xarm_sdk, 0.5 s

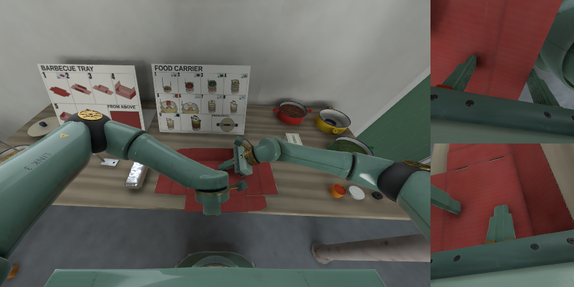R 459 -26 17, 3 78 -63, 100 -2 1, 0. L 335 8 9, 17 0 -99, -99 2 -17, 81. Base. Head 0 52. Camera 171 0 530, 62 0 -78, 0 -100 0
right.set_servo_cartesian([458.6, -25.8, 16.7, 178.8, -51.3, 89.7])
right.set_gripper_position(0)
left.set_servo_cartesian([335.0, 8.2, 8.8, -170.4, 0.2, -90.9])
left.set_gripper_position(623)
base.move(0.0, 0.0, 0.0)
head.move(0.0, 51.5)

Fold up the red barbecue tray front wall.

right.set_servo_cartesian([457.0, -26.7, 3.6, 180.0, -49.8, 88.8])
left.set_servo_cartesian([342.8, 8.1, 25.1, -172.7, 0.2, -90.9])
left.set_gripper_position(617)
base.move(0.1, 0.0, 0.0)
